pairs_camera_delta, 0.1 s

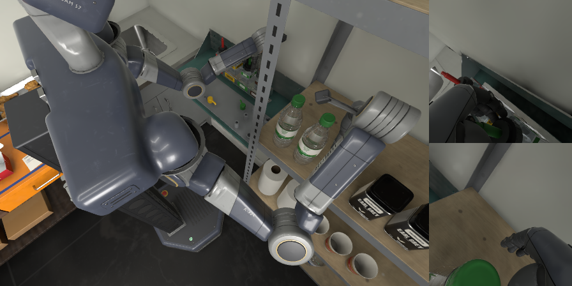R 348 -32 579, 6 49 87, 58 -73 36, 96, tips 15 -12 123, 21 106 124, 4 106 125, -13 107 122, -28 104 102. L 162 -361 994, 7 49 87, 34 81 -48, 46, tips 15 -16 125, 24 -77 126, 7 -77 125, -10 -40 66, -22 -39 59. Base. Camera 1744, -7 -48 -87

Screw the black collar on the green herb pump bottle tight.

R: position x=+1 y=+0 z=+0 rotation rx=-0.1 ry=+0.0 rz=+0.0 | L: position x=+2 y=+1 z=+0 rotation rx=+0.6 ry=+6.3 rz=+10.2 grip=-20 thumb thumb_x=+0 thumb_y=-4 thumb_z=+0 index index_x=+0 index_y=+6 index_z=+0 middle middle_x=+0 middle_y=+4 middle_z=+0 ring ring_x=+0 ring_y=+0 ring_z=-1 little little_x=+0 little_y=+0 little_z=+0 | base forward=+0 left=+0 turn_left=+0.0
